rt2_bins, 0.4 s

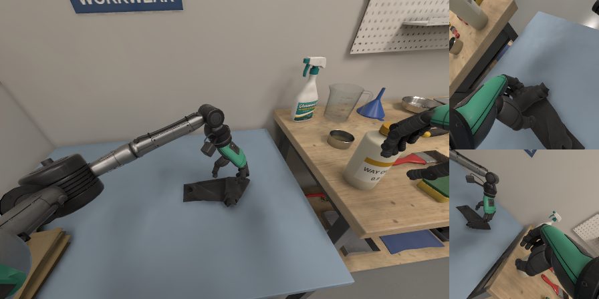R 411 -213 1112, 21 15 -97, 79 55 26, 30, tips 15 24 124, 21 69 125, 4 69 125, -13 70 122, -28 72 109. L 501 117 889, -5 30 -95, -13 94 31, 60, tips 15 -9 124, 21 -84 125, 4 -84 125, -13 -85 122, -27 -87 110. Base. Head 14 33. Camera 137 22 1317, 75 20 -63, 24 -97 -3

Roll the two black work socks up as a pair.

0 128 128 128 128 128 128 175 128 128 128 128 128 128 128 128 128 128 128 128 128 128 128 129 125 129 150 130 128 95 128 128 128 128 128 128 128 128 128 128 128 128 128 128 128 128 128 128 128 128
